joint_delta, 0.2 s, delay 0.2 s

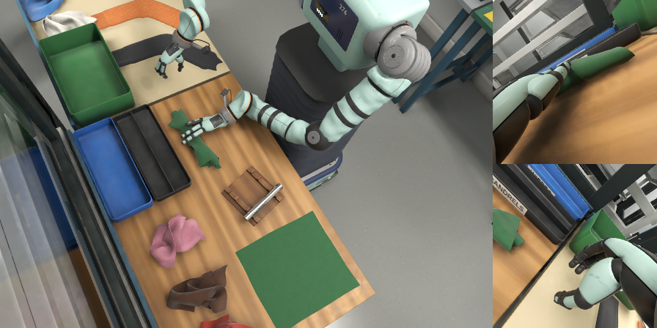R joints 77 64 -96 111 54 -63 106, 502 -212 899, 0 0 -100, 100 0 0, 40, tips 12 13 105, 18 65 105, 3 66 106. L joints 41 10 -73 72 -9 -79 139, 504 -32 770, 50 -20 -84, -86 -26 -44, 23, tips 47 -87 62, 22 -120 82, 3 -126 88. Torso joints 293. Base. Camera 751 552 1938, -27 -31 -91, -87 49 8

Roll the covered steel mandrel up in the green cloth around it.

R500500500499501501499501t500500500i500500500m500500500 L523492504454506544495498t501500500i500500500m499505505 B500500500
